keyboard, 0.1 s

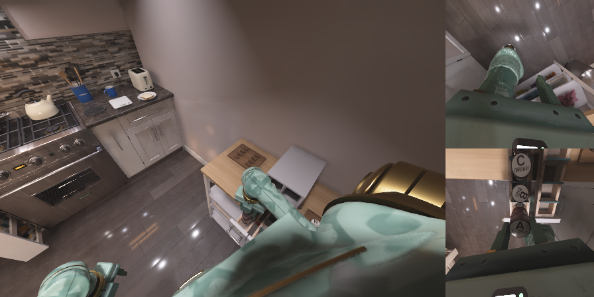R 103 601 251, 1 100 0, 87 -1 -49, 40. L -336 643 16, 0 100 1, 6 -1 100, 71. Base. Head -31 45. Camera 1660, 0 70 71, 100 0 0

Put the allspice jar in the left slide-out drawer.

R> a1 f8 s1 x10
